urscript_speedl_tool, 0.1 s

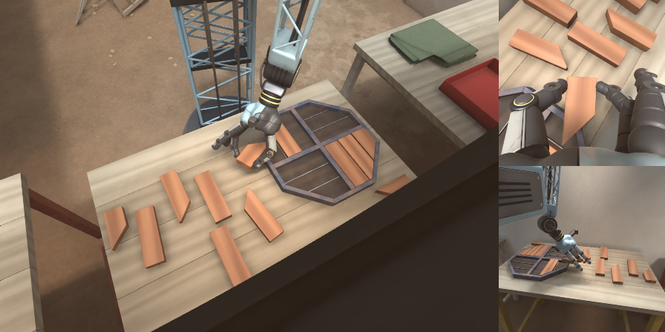R 0 692 415, -33 79 -51, -85 -1 53, 49, tips 0 -38 175, 30 100 175, 0 35 178, -30 95 177. Base. Camera 1586, 1 88 48, 100 -1 0

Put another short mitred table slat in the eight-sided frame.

speedl(in_tool([-0.041, -0.049, -0.033, 0.44, 0.09, -0.52]), a=5)
rq_move(198)
set_thumb([0.000, 0.000, 0.000])
set_index([0.000, 0.000, 0.000])
set_middle([0.000, 0.000, 0.000])
set_ring([0.000, 0.000, 0.000])
set_base([0.000, 0.000, 0.00])
